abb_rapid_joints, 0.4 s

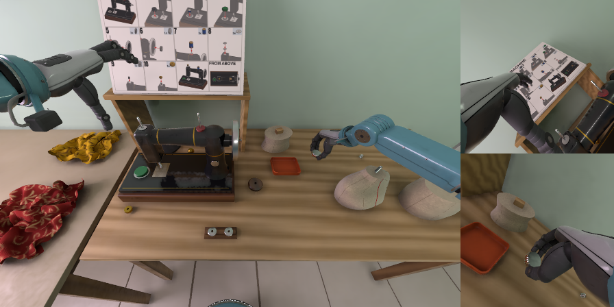R joints 72 54 -67 82 60 -51 33, 638 -341 75, 0 10 -99, 100 -1 0, 30, tips 15 24 124, 24 69 125, 6 69 125. L joints 107 77 -77 134 50 -49 55, 534 236 367, 56 -18 -81, -77 26 -58, 96, tips 15 32 111, 21 -124 111, 4 -125 112. Torso joints 224. Base. Head 0 46. Camera 184 0 539, 70 0 -72, 0 -100 0
T_ROB_R: MoveAbsJ [72.1,53.8,-66.8,82.0,59.5,-51.4,33.0], vmax, fine, tool0;
T_ROB_R: g_MoveTo 29.7;
T_ROB_R: Set_thumb [14.8,24.2,123.8];
T_ROB_R: Set_index [24.4,69.1,125.1];
T_ROB_R: Set_middle [6.1,68.7,124.9];
T_ROB_L: MoveAbsJ [107.5,77.3,-76.9,133.9,50.4,-49.5,55.4], vmax, fine, tool0;
T_ROB_L: g_MoveTo 96.0;
T_ROB_L: Set_thumb [15.2,31.9,111.2];
T_ROB_L: Set_index [21.4,-124.5,111.0];
T_ROB_L: Set_middle [4.1,-125.4,112.2];
Set_torso [223.8];
Set_base [0.0,0.0,0.0];
Set_head [0.0,45.8];

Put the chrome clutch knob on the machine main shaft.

T_ROB_R: MoveAbsJ [70.1,57.6,-60.8,88.2,74.1,-50.6,35.8], vmax, fine, tool0;
T_ROB_R: g_MoveTo 15.2;
T_ROB_R: Set_thumb [16.8,42.2,119.8];
T_ROB_R: Set_index [22.9,59.5,122.9];
T_ROB_R: Set_middle [6.0,60.5,122.2];
T_ROB_L: Set_thumb [15.2,32.0,111.2];
T_ROB_L: Set_index [21.8,-125.3,110.5];
Set_base [0.0,0.1,0.0];
